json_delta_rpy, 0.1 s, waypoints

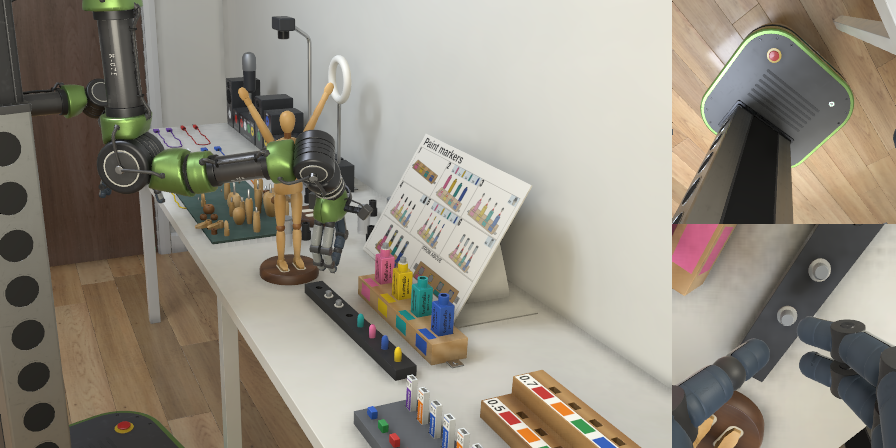R 374 -442 95, 0 0 -100, -89 -45 1, 16, tips 0 -17 145, 12 16 147, -12 16 147. L 235 160 102, 0 0 -100, 57 -82 0, 126, tips 0 75 145, 12 -74 147, -12 -74 147. Base. Camera -507 -1597 697, 57 74 -34, 79 -61 1

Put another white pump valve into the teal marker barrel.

{"right": {"position": {"x": -5.1, "y": 7.6, "z": -22.2}, "rotation": {"roll": 0.2, "pitch": 0.0, "yaw": -0.1}, "grip": 0.12, "thumb": {"thumb_x": 0.0, "thumb_y": -0.3, "thumb_z": 0.1}, "index": {"index_x": 0.0, "index_y": 0.1, "index_z": 0.2}, "middle": {"middle_x": 0.0, "middle_y": 0.1, "middle_z": 0.2}}, "left": {"position": {"x": 0.7, "y": -0.6, "z": 0.3}, "rotation": {"roll": 0.0, "pitch": -0.1, "yaw": 0.0}}, "base": {"forward": 0.3, "left": 0.9, "turn_left": 0.0}}
